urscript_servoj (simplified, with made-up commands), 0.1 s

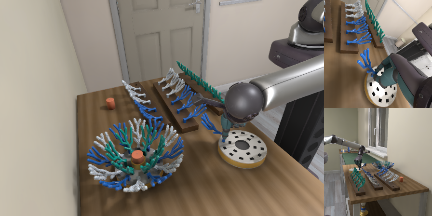R joints -65 86 -72 80 47 90 123, 478 130 62, 2 -7 -100, -64 -76 4, 0, tips 16 37 124, 16 57 125, 6 45 63, -10 43 56, -22 42 51. Torso joints 730. Base. Camera 810 531 508, -25 -78 -57, -94 34 -6
servoj([-1.1301, 1.5073, -1.2540, 1.3932, 0.8247, 1.5733, 2.1499])
rq_move(255)
set_thumb([0.016, 0.037, 0.124])
set_index([0.016, 0.057, 0.125])
set_middle([0.006, 0.045, 0.063])
set_ring([-0.010, 0.043, 0.056])
set_little([-0.022, 0.042, 0.051])
set_torso([0.730])
set_base([0.000, 0.000, 0.0000])

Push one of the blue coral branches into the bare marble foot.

servoj([-1.1259, 1.5164, -1.2459, 1.3870, 0.8308, 1.5660, 2.1552])
rq_move(254)
set_thumb([0.017, 0.050, 0.119])
set_index([0.018, 0.045, 0.120])
set_little([-0.022, 0.042, 0.050])
set_base([0.000, 0.000, -0.0001])
